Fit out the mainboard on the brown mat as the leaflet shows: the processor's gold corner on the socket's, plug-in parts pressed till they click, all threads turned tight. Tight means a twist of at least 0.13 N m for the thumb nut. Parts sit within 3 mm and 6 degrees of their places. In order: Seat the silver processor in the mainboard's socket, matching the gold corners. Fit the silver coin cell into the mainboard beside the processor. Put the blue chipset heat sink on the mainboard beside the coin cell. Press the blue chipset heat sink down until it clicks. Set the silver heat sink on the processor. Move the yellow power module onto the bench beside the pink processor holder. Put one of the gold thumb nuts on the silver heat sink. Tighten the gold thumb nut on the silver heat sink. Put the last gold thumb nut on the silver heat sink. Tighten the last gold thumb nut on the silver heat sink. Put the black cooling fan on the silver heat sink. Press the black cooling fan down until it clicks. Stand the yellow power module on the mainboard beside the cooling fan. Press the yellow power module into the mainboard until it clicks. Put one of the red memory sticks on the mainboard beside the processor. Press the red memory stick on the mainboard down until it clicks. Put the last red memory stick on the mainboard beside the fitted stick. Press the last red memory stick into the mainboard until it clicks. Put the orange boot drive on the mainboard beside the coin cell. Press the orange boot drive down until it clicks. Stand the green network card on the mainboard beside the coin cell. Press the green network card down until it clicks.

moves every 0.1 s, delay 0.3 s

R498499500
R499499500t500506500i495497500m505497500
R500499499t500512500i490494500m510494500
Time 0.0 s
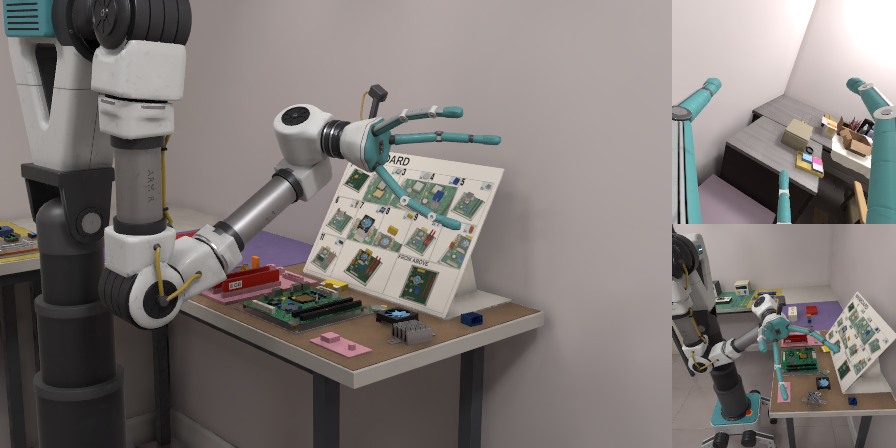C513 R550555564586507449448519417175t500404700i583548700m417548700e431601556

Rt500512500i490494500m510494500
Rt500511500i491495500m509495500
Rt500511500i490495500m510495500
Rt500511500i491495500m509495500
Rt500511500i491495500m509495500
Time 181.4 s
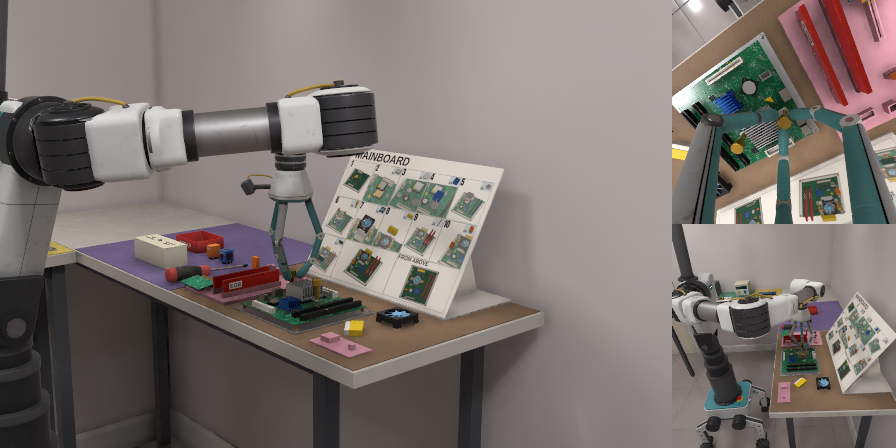C513 R481623659500600500527500596017t500485699i513508699m487507699e503541574

R499499500500561500500t500510496i485490494m518490493
R499499500500570500500t500511495i484491493e500497498
R498498500500574500500i483493493m515489493
R498498500500576500500t500510496
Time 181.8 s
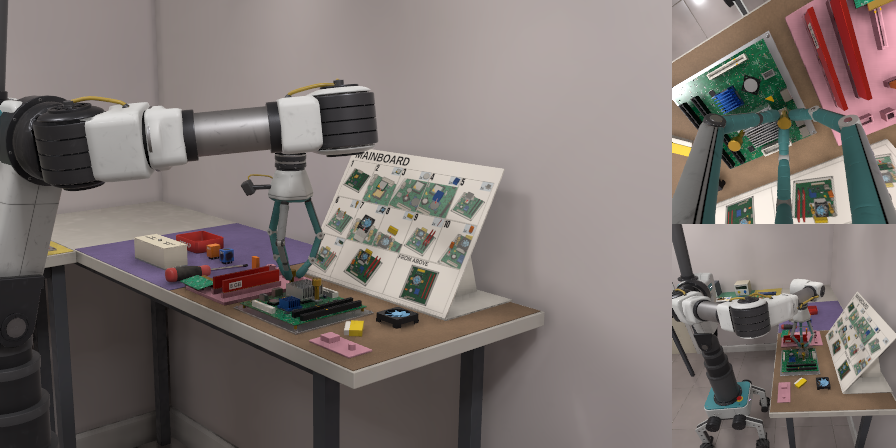C513 R481623659500600500536500593014t500487699i512506699m488507699e503541574

R498498500500576500500i483494494e500497498
R498498500500577500500t500511496i482494493m516488493
R499498499500576500500t500510497i483495494m514489494
R499498499500577500500t500511496i482494493m515488493e499496500
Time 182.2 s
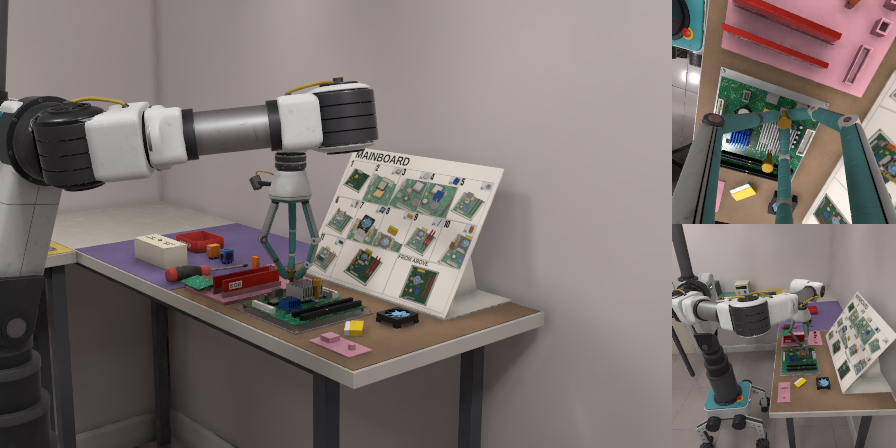C513 R481623659500600500592500539013t500488698i512505699m489507699e503540573

R499498499500577500500t500510497i483495494
R498498499500577500500t500512495i480494492m516487492
R498498499500576500500t500514495i478492491m519486491e500497499
R498498499500576500500t500516494i476491490m521485490
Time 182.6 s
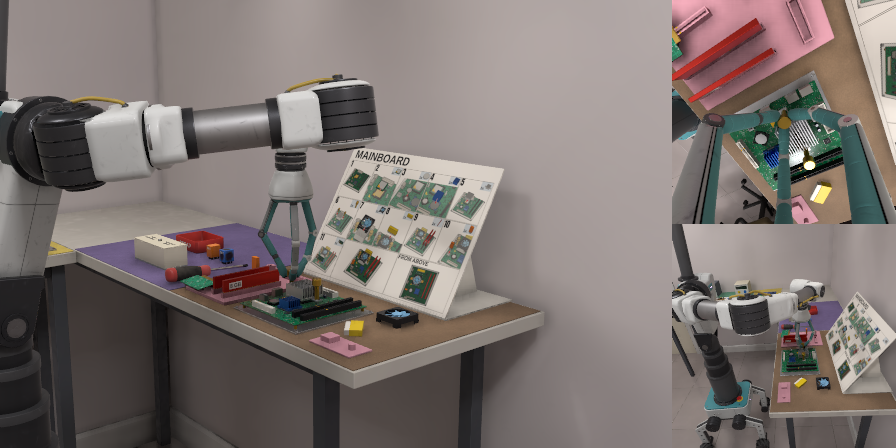C513 R481623659500600500591500459013t500488698i512506699m489506699e503539573

R498498499500576500500e499494501
R498498499500577500500i476492490
R498498499500577500500
R498498500500577500500
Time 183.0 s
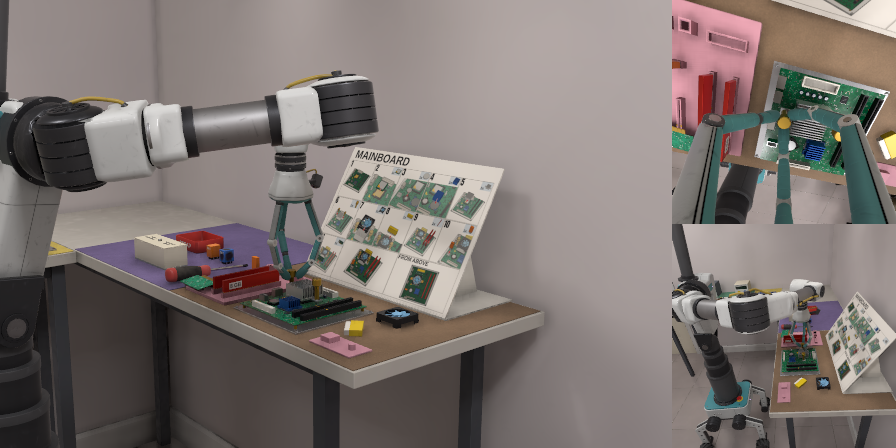C513 R481624659500600501531501405012t500488698i511505699m489506699e503537574

R498498500500576500500e499494501
R498498500500576500500
R498498500500576500500
R498498500500577500500
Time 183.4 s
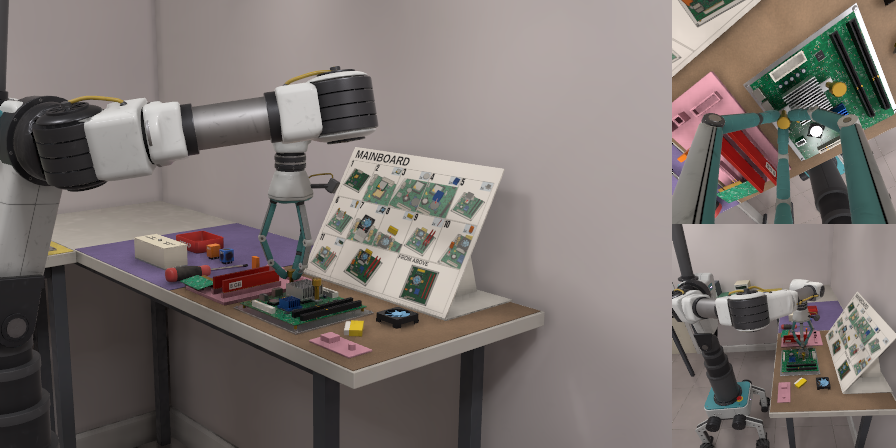C513 R481624659500600500451501413012t500487698i511506698m488505699e502536574

R498498500500577500500t500514495i479493492m520487491e499495501
R498498500500577500500t500516494i477492490m522486489
R498498500500576500500
R498498500500576500500t500512496i483493494m517489493e499494500
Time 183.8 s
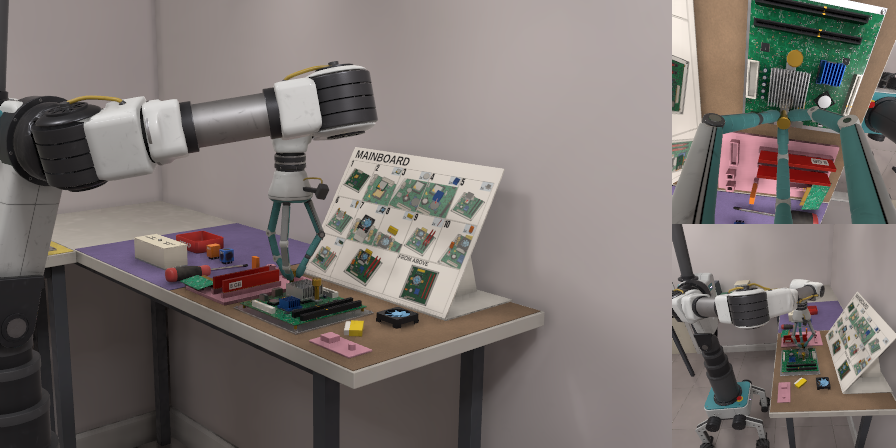C513 R481624659500600500403500477012t500488698i510506698m488505699e502534574

R498497500500576500500t500504499i494498498m506496498
R499497500500573500500t500499500i501500500m500501500
R499498500500554500500t500499500i501500500m499501500
Rt500498500i502501500m499500500
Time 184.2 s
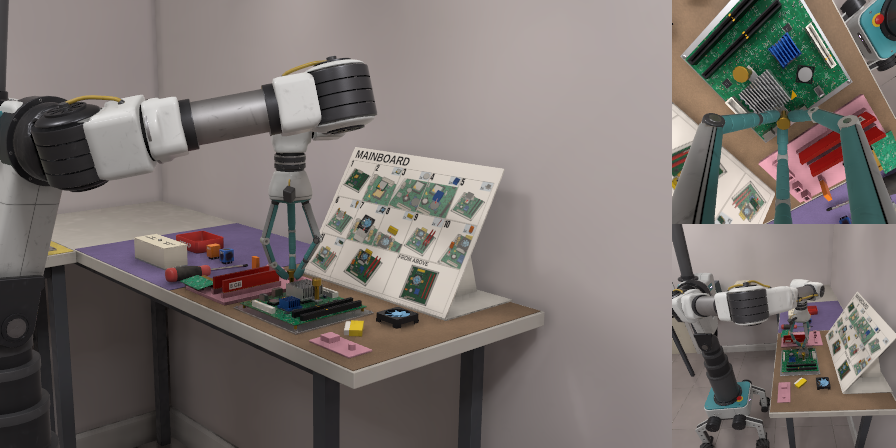C513 R481624659500600500417500556013t500487698i510507698m487505699e502532575

R499499500500514500500t500498500m498500500
Rt500498500i501501500
Rt500499500
Ri502501500m499501500
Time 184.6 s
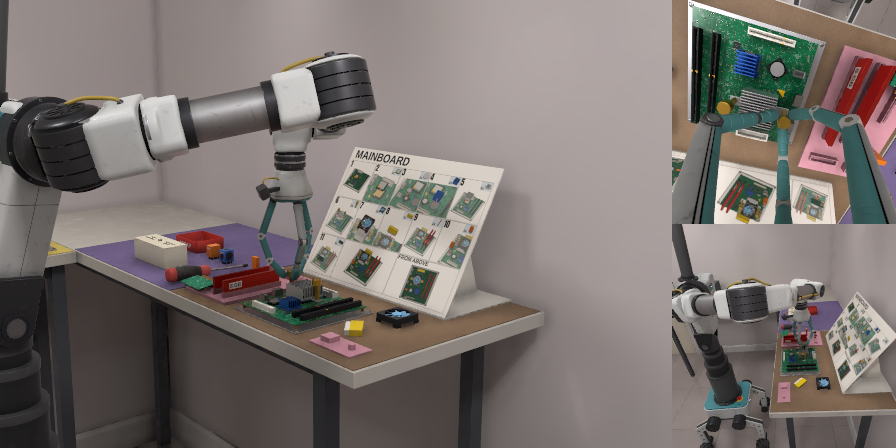C513 R481623659500600500459500591018t500485698i513507699m485507700e501530575

Rt500499500i503502500m499502499
R498499500500496500500t500498501m499502500
R498499500500477500500t500498501
R498499500500454500500t500498501e501503497
R499499500500437500500
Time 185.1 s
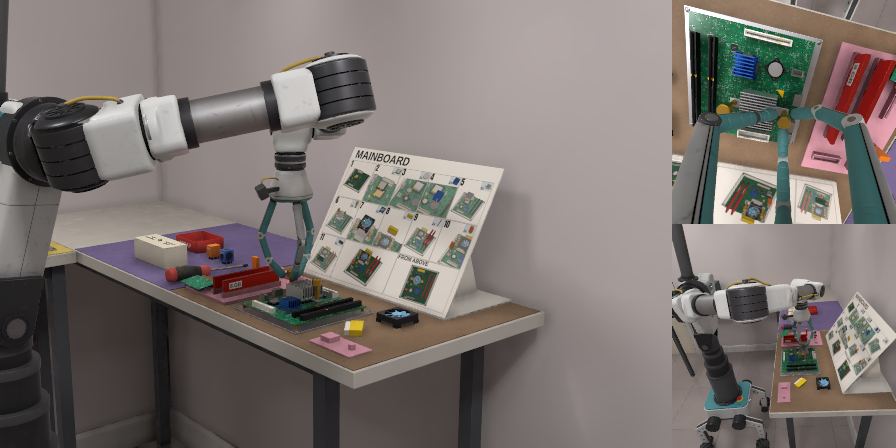C513 R481623659500600500462500592022t500483698i515509699m484508699e501530575

R499498500500429500500i501500501
R499498500500426500500
R499499500500424500500e501506499
R499499500500423500500
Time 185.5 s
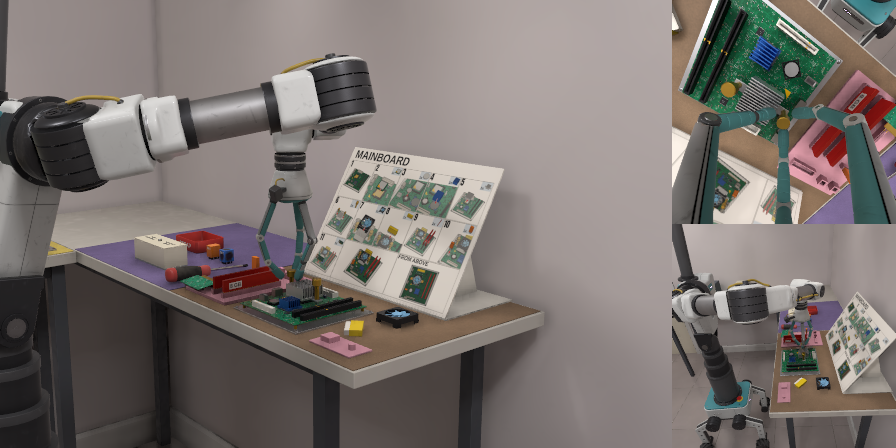C513 R480623659500600500424500565025t500481700i516510699m483509700e501531575

R498499500500423499500
R498499500500423499500
R498499500500424500500
R499499500500424500500e501505498
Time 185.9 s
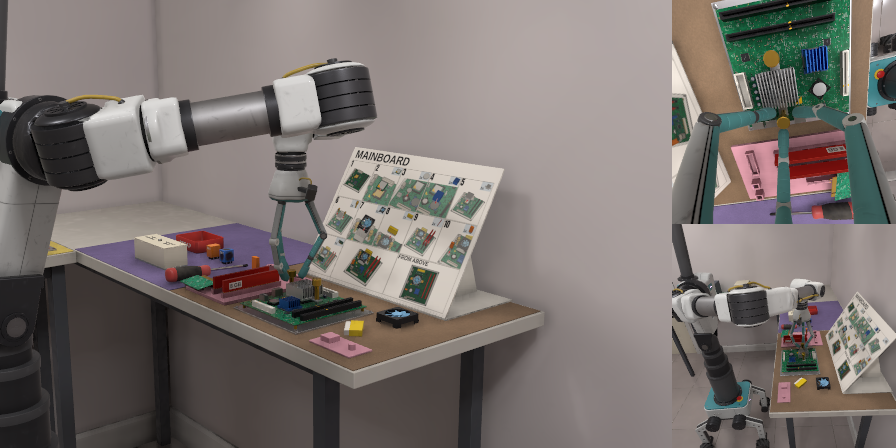C513 R481623659500600500401500489026t500481700i517510700m483509700e502533575

R499499500500424500500
R499498500501423500500
R498498500501423500500
R498499500500423500500
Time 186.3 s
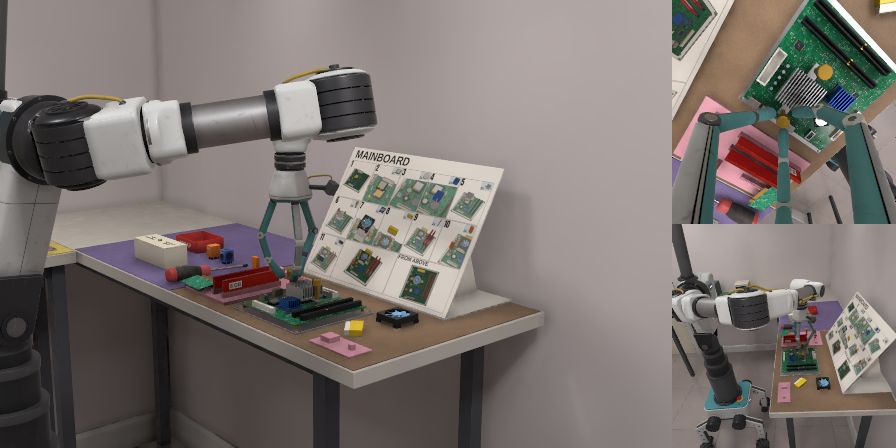C513 R481623659500600500441500419026t500481700i517510700m483509700e502535574

R499499500500424500500e501505498
R499499500500424500500
R499499500500424500500
R499499500500423500500
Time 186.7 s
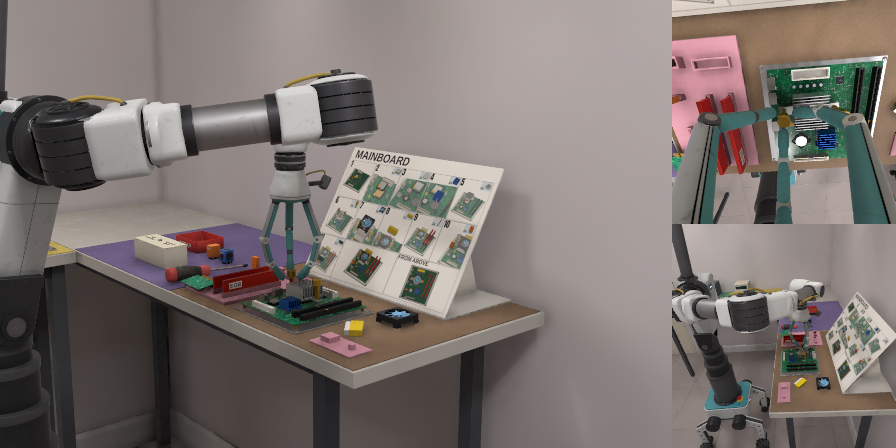C513 R480623659500600500520500402026t500481700i517510700m483509700e502537574

R499499500500423500500e501504497
R499499500500423500500
R499498500500424500500
R498499500500424500500
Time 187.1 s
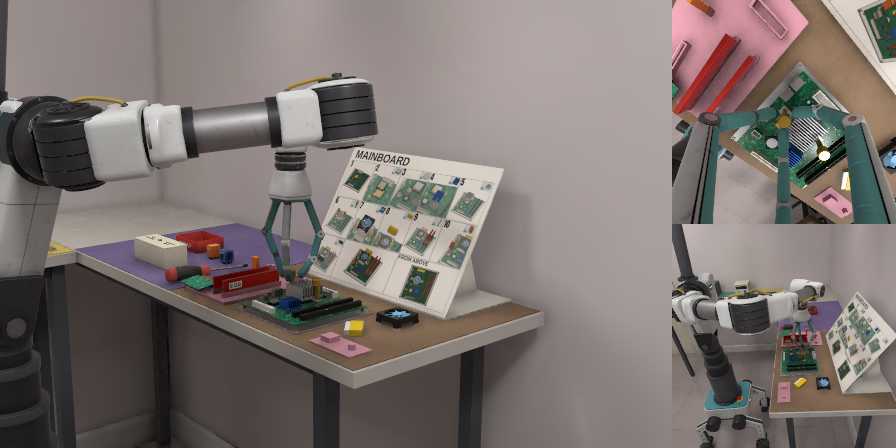C513 R481623659500600500586500449026t500481700i517510700m483509700e503538574

R499499500500424500500e501505497
R498499500500423500500
R498498500500423500500
R498499500500423500500e501503497
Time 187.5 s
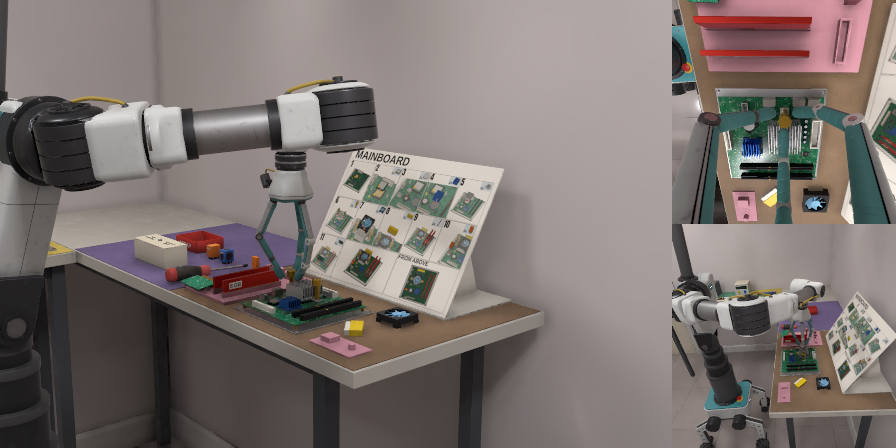C513 R481623659500600500596500528026t500481700i517510700m483509700e503539574

R499499500500427500500
R499499500500447500500
R499499500500469500500
hold
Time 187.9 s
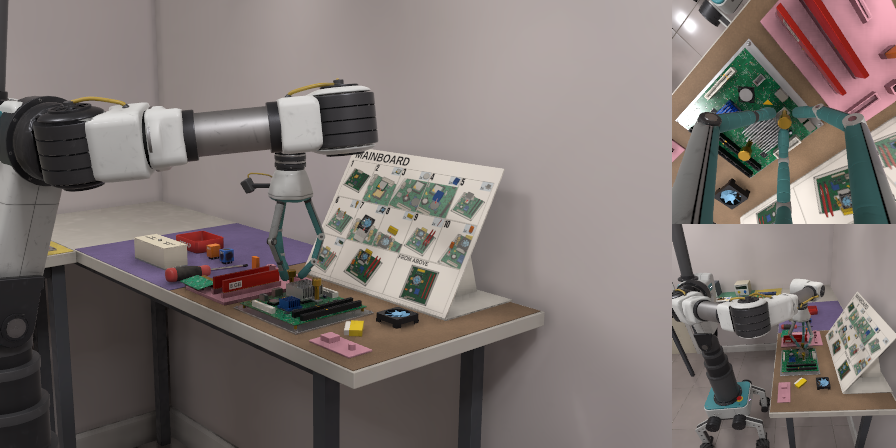C513 R480623659500600500544500590026t500481700i517510700m483509700e503541574

Rt500503500i497498500m503499500
Rt500505500i495497500m505498500
Rt500505500i495497500m505498500
Rt500505500i495497500m505497500
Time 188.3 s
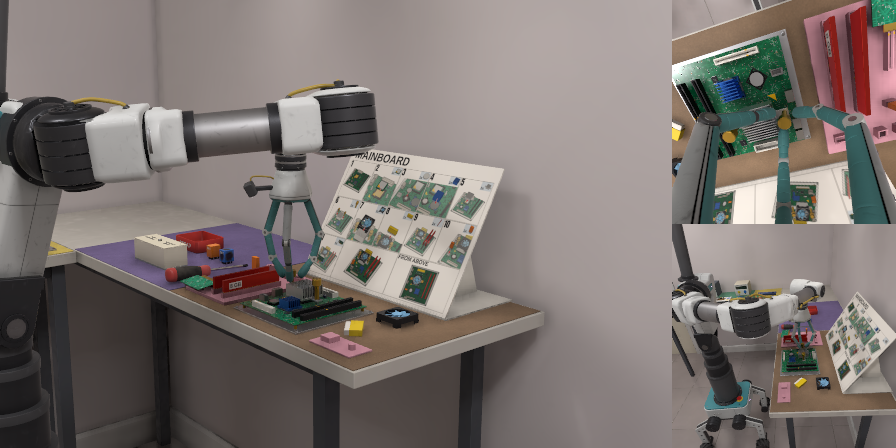C513 R481623659500600500509500600026t500481700i517510700m483509700e503541574

Rt500503499i495497498m505497498
Rt500513495i482490492m518490492
R498498500500503500500t500523490i469483484m530483484
R498498500500522500500t500526488i465481481m534480481
R498498500500544500500t500526488i465480481m535480481e500499498
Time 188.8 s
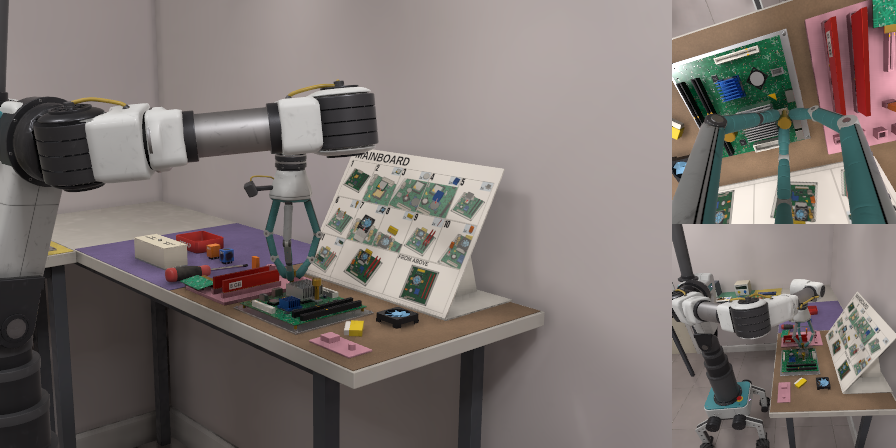C513 R481623659500600500508500600015t500487699i512507700m488507700e503541574

R498498500500562500500i464480480
R498497501500570500500m535480481
R499497501500573500500i463481480m535479481e500497498
R499497501500574500500i463482480
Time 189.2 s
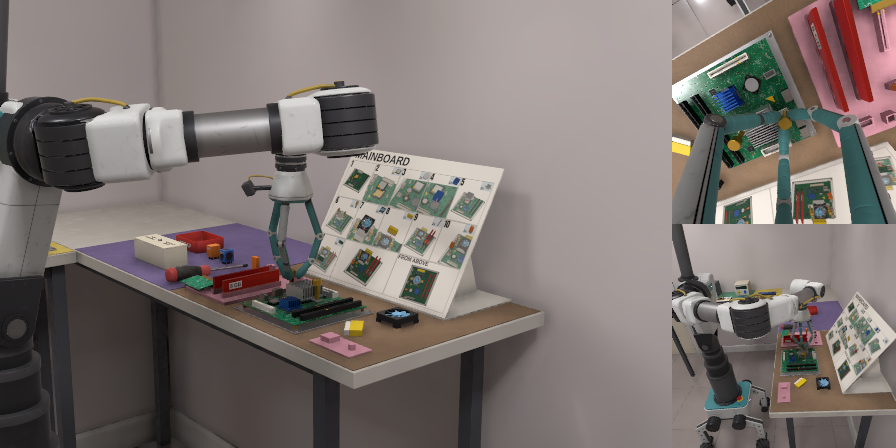C513 R481624659499600500534500594011t500490698i511505699m489507699e503541573

R499497500500575500500
R499497500500575500500e499495500
R499497500500575500500
R499497500500575500500
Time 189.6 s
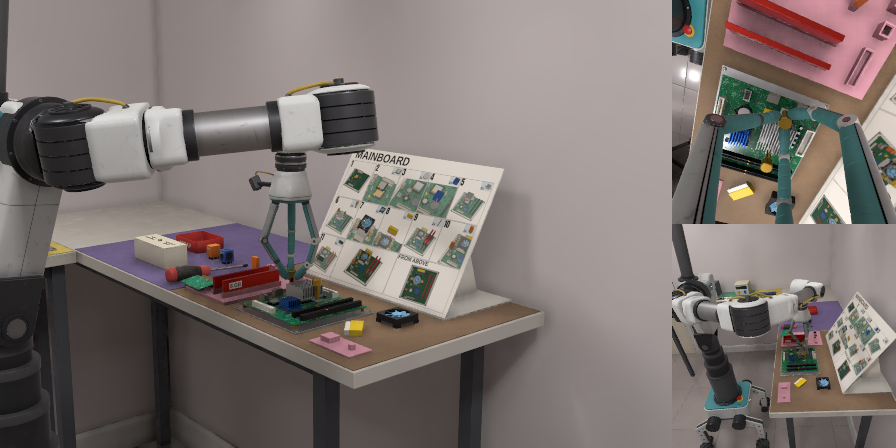C513 R480624659499600500591501542011t500489698i512505699m489507699e503540573

R499497500500575500500i462484480m534479481
R499497500500575500500e499495501
R499497499499575500500
R499497499499575500500
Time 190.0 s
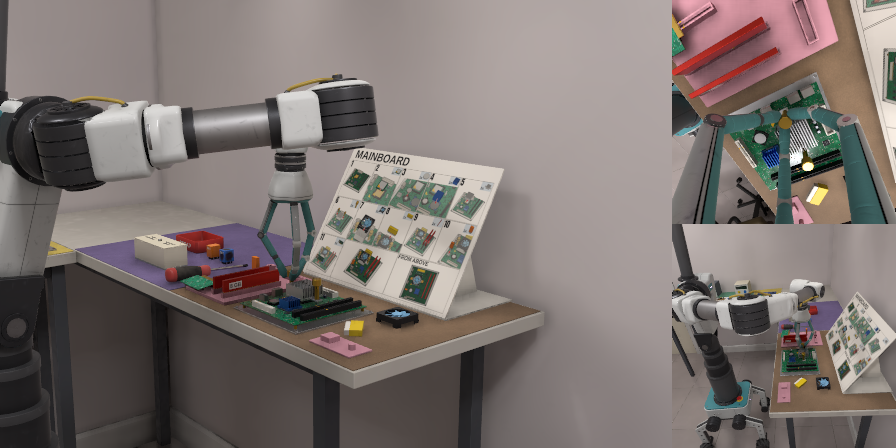C513 R480624659499600501593501463011t500489698i512504699m490507699e503539573

R499497499500575500500i461485480m533478481
R499497499500575500500e499494500
R499497498500575500500
R498497498499571500500
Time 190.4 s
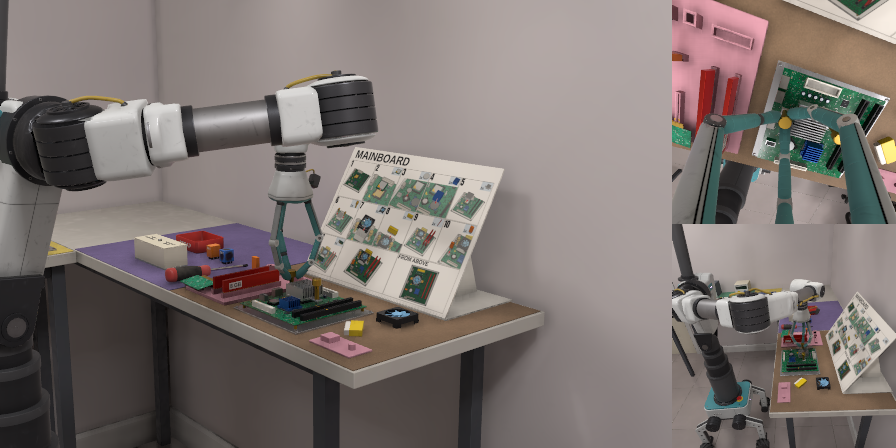C513 R480624659500600500537500407011t500489698i512504699m490507699e503537574

R498497498499552500500i460486480m533478481
hold
R498497498500513500500
hold
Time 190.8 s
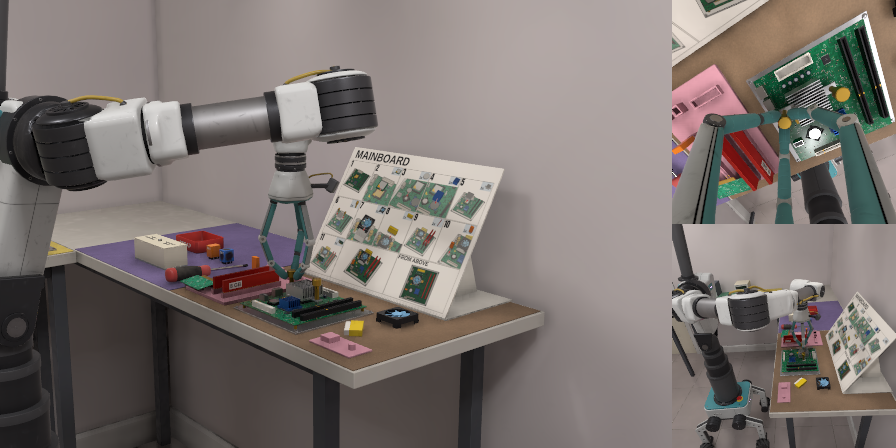C513 R481624659500600500461500408011t500489698i512504699m490507699e502536574

hold
Ri460487480m533477481
R498497499500502500500
R498497499500511500500
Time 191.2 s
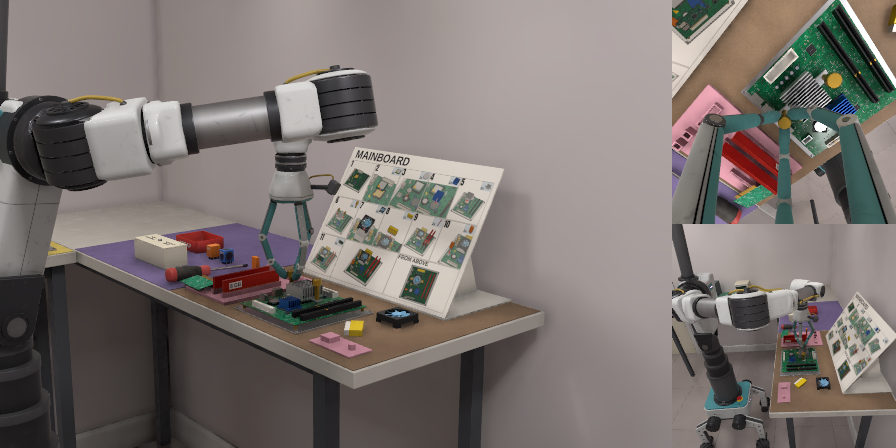C513 R481624659500600500445500416011t500489698i512504699m490507699e502535574

R498497499499521500500
R497497499499525500500i460488479
R497497499500524500500
R497497498500522500500
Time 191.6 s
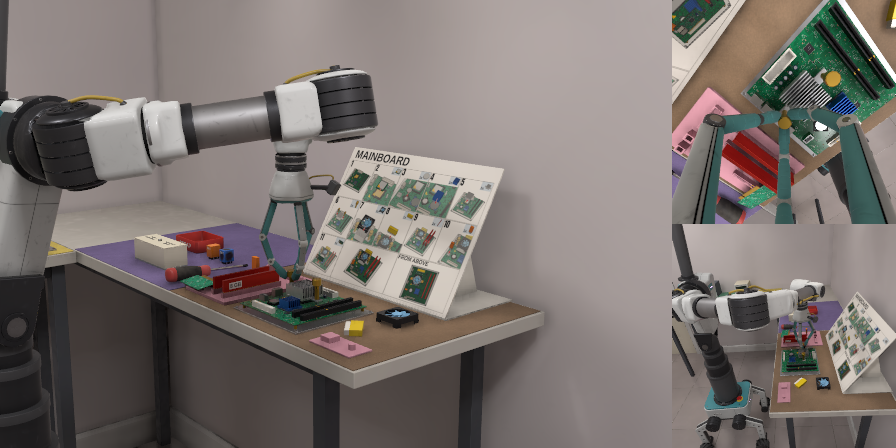C513 R481624659500600501440500420011t500489698i512505699m489507699e502535574

R497497498500521500500
R497497499500521500500
R497497499500521500500i459489480e499495501
R497497499500520500500
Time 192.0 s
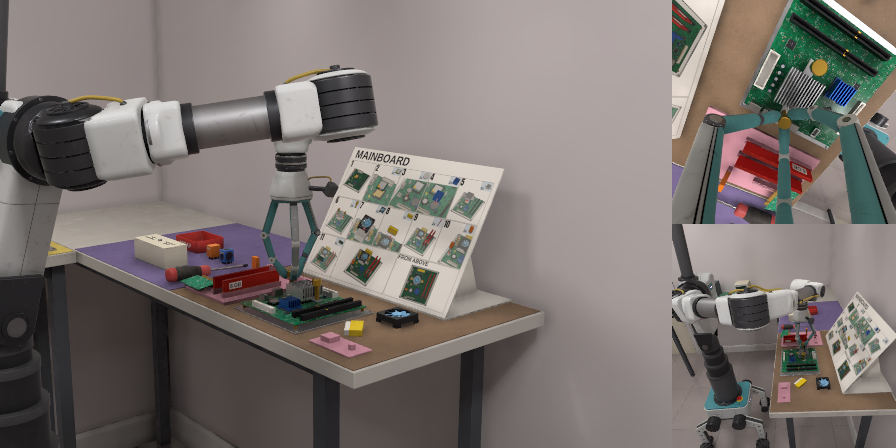C513 R481624659500600500422500438011t500489698i511505699m489506699e502535574

R497497499499520500500
R497497499499520500500
R497497499499520500500
R497497499500518500500
